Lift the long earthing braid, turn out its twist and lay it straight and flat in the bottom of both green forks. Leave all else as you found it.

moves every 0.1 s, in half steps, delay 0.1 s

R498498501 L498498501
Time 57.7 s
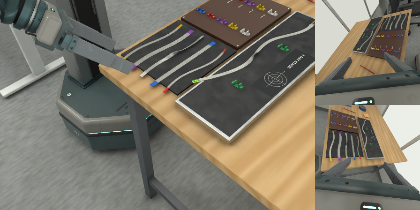C548 R475608381575566512538474411128e357608399 L592604514496557418408530526128e556621620

R507502505496496500500
R519508510491492500486
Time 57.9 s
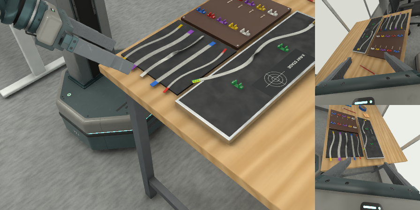C548 R475608381575566512538474411128e357608399 L592604514495557418408530526128e556621620

R543520522480480501500
R569534532468468503460
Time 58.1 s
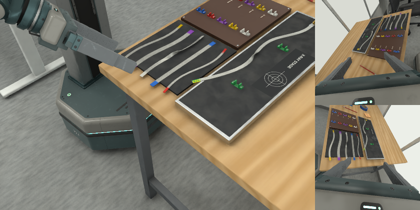C548 R477609382574566513540471413114e358608399 L592604514496557418408530526128e556621620

R589548541454456504471
R599558547447448503467
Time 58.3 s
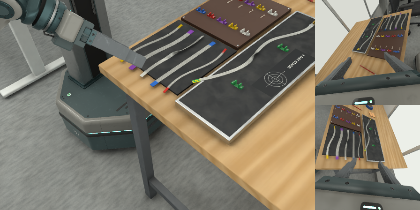C548 R483612385572568513549463421085e364610398 L592604514496557418408530526128e556621620

R599562547443442503500
R593566544443438503477
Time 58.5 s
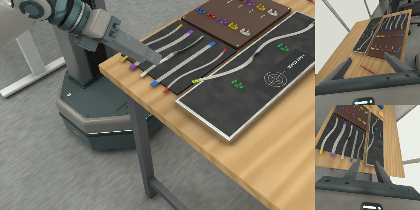C548 R492618388569571514561453437053e373612397 L592604514496557418408530526128e556621620

R583568538444436505500
R571568533446434504500
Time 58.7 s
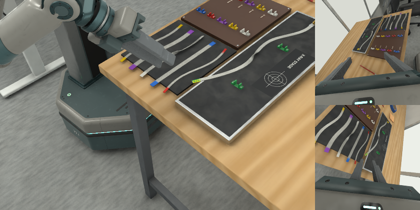C548 R501624392565574514572444459032e381614396 L592604514496557418408530526128e556621620

R559564526450436504500
R544560520454440504500
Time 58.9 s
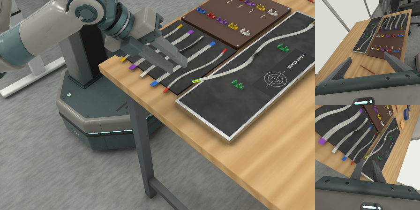C548 R507630395561578514579441483032e389615396 L592604514496557418408530526128e556621620

R529548512464452501500
R517532507475466500497
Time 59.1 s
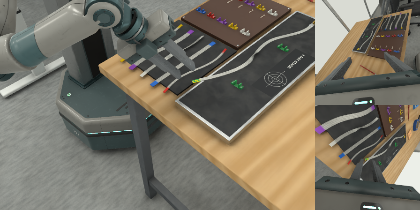C548 R511635396558580514581441505032e394616397 L592604514496557418408530526128e556621620

R506518503487480500497
hold
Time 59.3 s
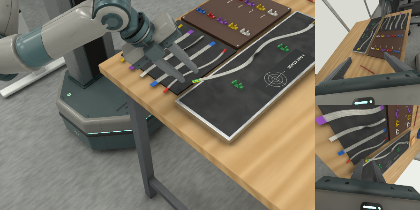C548 R512638397556581514579442517029e396616397 L592604514495557418408530526128e556621620

R498502501
hold
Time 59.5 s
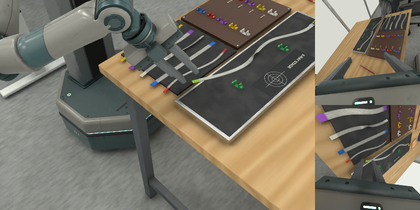C548 R513639397556582515579443520029e397616397 L592604514496557418408530526128e556621620

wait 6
R496496502
hold
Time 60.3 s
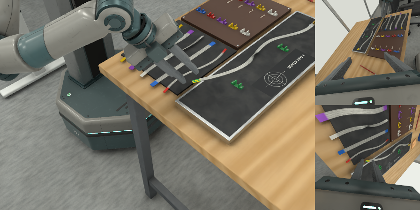C548 R513639397556582515579443520029e397616397 L592604514495557418408530526128e556621620

hold
hold
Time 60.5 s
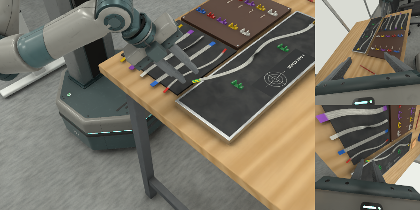C548 R512638397556582515579443520029e397616397 L592604514495557418408530526128e556621620

R503506501497500499494
R508512503
R514520504
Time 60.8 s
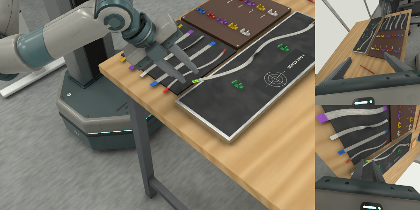C548 R513638397556582514579443520024e397616397 L592604514495557418408530526128e556621620

R514520506e519516510
R514518506
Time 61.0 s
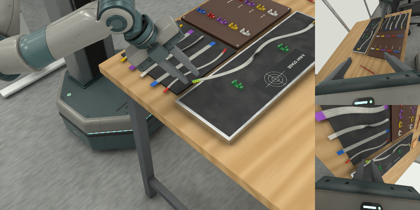C548 R514640397556582514579443521023e398617397 L592604514495557418408530526128e556621620

R512516505
R511510503
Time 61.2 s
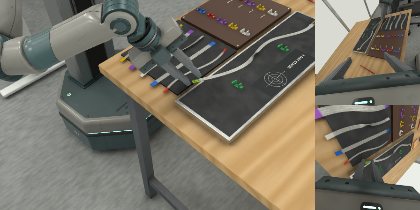C548 R515642398556582514579443521023e399618398 L592604514495557418408530526128e556621620

R508506503
R506502503
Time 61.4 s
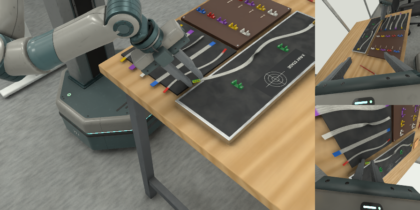C548 R516643398556582514579443521023e400619399 L592604514495557418408530526128e556621620

R504500503
hold
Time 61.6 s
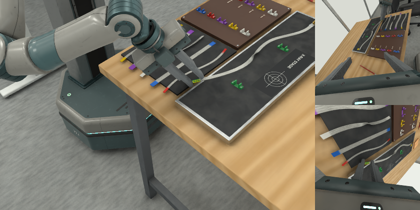C548 R517644398556582514579443521023e400619399 L592604514495557418408530526128e556621620

R501500502500498500477
hold
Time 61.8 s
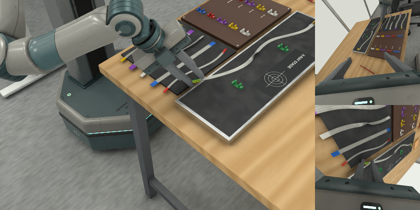C548 R517644398556582514579443521023e401619399 L592604514495557418408530526128e556621620

hold
hold
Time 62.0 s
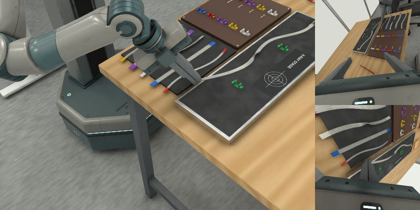C548 R517644398555582514579443521001e401619399 L592604514495557418408530526128e556621620

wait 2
R498488501
R498474501502502499500
R500446500509510500500
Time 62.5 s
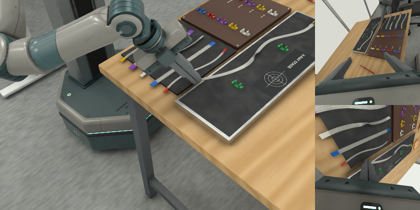C548 R517644398555582514579443521001e401619399 L592604514495557418408530526128e556621620

R498422501520522503500
R500404500537540506500
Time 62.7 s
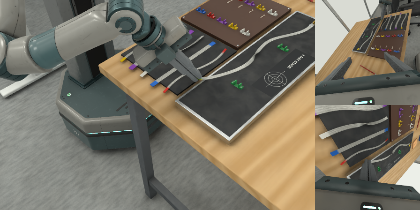C548 R517640398556582514580442519001e401617398 L592604514495557418408530526128e556621620

R500398500552556509500
R500406500566568513500e536480495
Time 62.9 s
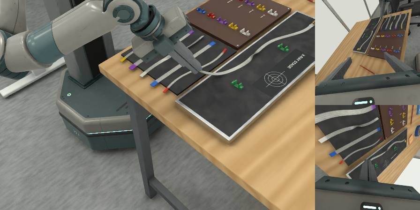C548 R517632398556581516582442506001e403614397 L592604514495557418408530526128e556621620

R500414500572574517500 L498498501
R499428498576576519500
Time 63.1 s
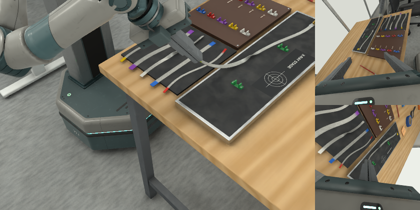C548 R518624398557580520582446480001e406612396 L592604514495557418408530526128e556621620

R499438498576576524500
R503448492577576525500
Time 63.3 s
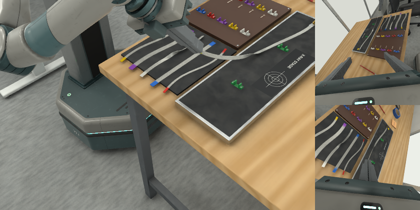C548 R518617398558578524577459451001e409611395 L592604514495557418408530526128e556621620

R507458483576574528500
R515466472577572530500
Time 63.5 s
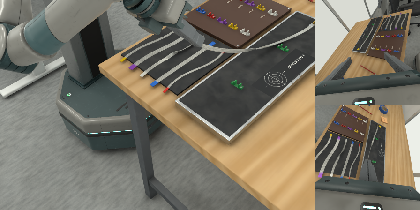C548 R518613398558576529565478427001e411609395 L592604514495557418408530526128e556621620

R520474465576570533500
R526482459576570537500e552478504
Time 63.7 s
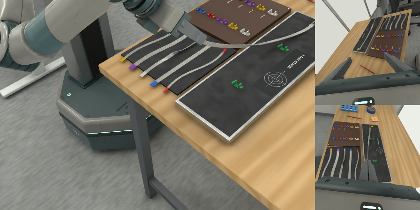C548 R519610395559574534548502412001e413608395 L592604514495557418408530526128e556621620

R530488453575570540500e556476507
R532496449576568541500
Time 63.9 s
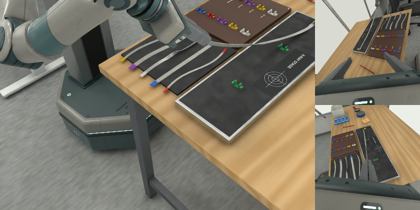C548 R521608392558572538528527408001e417606395 L592604514496557418408530526128e556621620

R533504447575566544500
R527514448572564546500
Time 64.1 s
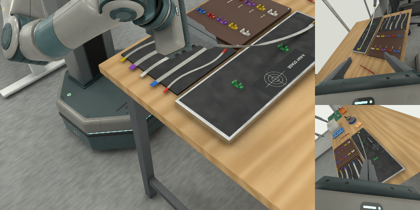C548 R524607388558569543505550413001e422604396 L592604514496557418408530526128e556621620

R522522452567558546500
R511524465552548538500
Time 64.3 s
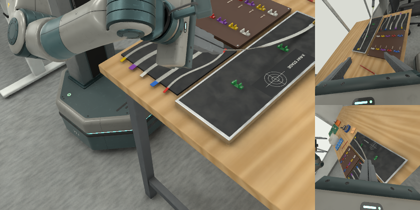C548 R527608383557567548481567428001e427601396 L592604514496557418408530526128e556621620

R503522480537534528500
R497514490
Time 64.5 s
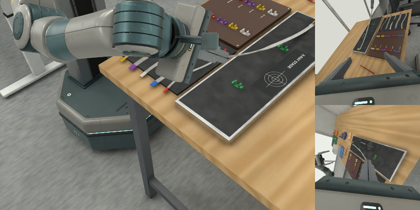C548 R529611379556565551462575446001e430598396 L592604514496557418408530526128e556621620

R495506496507508505500
hold
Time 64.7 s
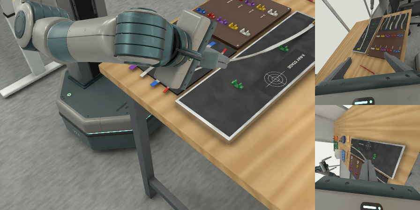C548 R529612378556564552454577455001e431597397 L592604514495557418408530526128e556621620

hold
R498498501
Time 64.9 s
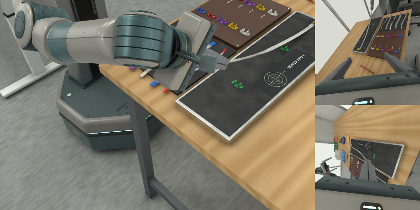C548 R529613378557564552453577456001e430598397 L592604514495557418408530526128e556621620

hold
hold
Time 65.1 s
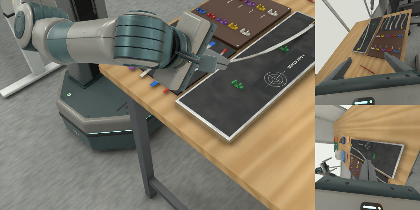C548 R529613378557564552453577456001e430598397 L592604514495557418408530526128e556621620

hold
hold
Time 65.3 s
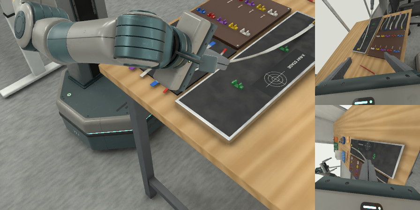C548 R529613378557564552454577456001e430598397 L592604514495557418408530526128e556621620

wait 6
R495510498501500502500
R491522496499500503500
R486542494497500504500
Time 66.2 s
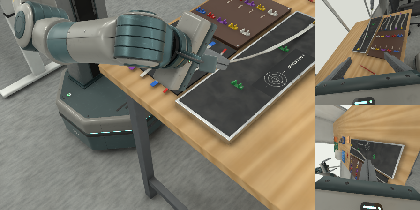C548 R529613378557564552453577456001e430598397 L592604514495557418408530526128e556621620

R482554491496500505500
R484560490
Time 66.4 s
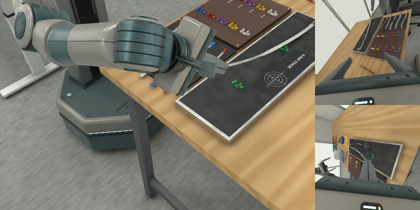C548 R528616377556565552453576456001e430599397 L592604514495557418408530526128e556621620

R486558491497502504500
R489556492497502504500
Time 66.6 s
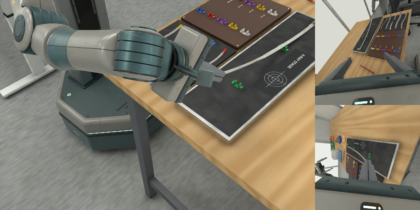C548 R527622377555566551452575455001e429601397 L592604514495557418408530526128e556621620

R491550496496500505500
R492542497
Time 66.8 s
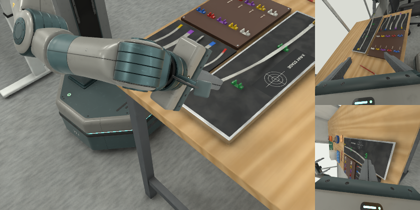C548 R526627376554567550451574455001e428603397 L592604514495557418408530526128e556621620

R495538498497500504500e509514509
R495534498
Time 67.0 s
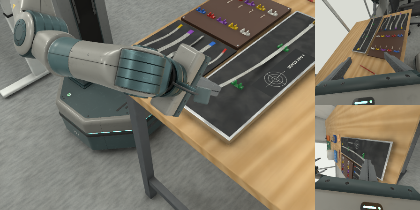C548 R526631376553568550450573453001e427604398 L592604514495557418408530526128e556621620

R495530498496500502500
R495528498496500502500
